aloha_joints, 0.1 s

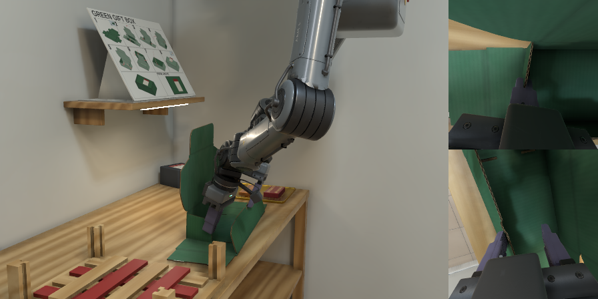R joints 34 29 -91 98 -29 -55 25, 321 -35 887, 28 17 -94, 95 6 30, 60. L joints -3 26 -50 93 3 -59 50, 343 124 845, 34 -2 -94, -3 -100 1, 2. Torso joints 655. Base. Camera -161 1187 1241, 40 -90 -16, -92 -40 1
[-0.050, 0.447, -0.875, 1.629, 0.058, -1.029, 0.878, 0.02, 0.587, 0.512, -1.588, 1.709, -0.504, -0.958, 0.431, 0.64, 0.655, 0.000, 0.000, 0.000]

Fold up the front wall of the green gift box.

[-0.052, 0.446, -0.877, 1.615, 0.049, -1.017, 0.875, 0.00, 0.524, 0.474, -1.399, 1.700, -0.823, -0.985, 0.540, 0.64, 0.655, 0.000, 0.000, 0.000]
